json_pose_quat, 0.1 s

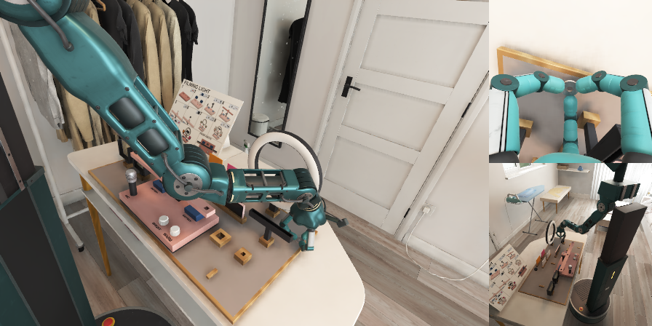R 575 118 33, 1 1 -100, -85 -53 -1, 18, tips 0 -17 136, 15 8 136, -15 9 136. Base. Camera 311 -393 595, 12 85 -51, 99 -7 11
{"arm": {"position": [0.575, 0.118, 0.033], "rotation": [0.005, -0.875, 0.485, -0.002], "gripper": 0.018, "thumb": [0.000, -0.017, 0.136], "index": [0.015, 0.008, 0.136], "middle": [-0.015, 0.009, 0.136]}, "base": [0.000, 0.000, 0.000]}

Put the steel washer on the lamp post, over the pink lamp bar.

{"arm": {"position": [0.569, 0.110, 0.073], "rotation": [0.037, -0.880, 0.473, -0.004], "gripper": 0.003, "thumb": [0.000, -0.015, 0.134], "index": [0.010, 0.006, 0.134], "middle": [-0.009, 0.006, 0.132]}}
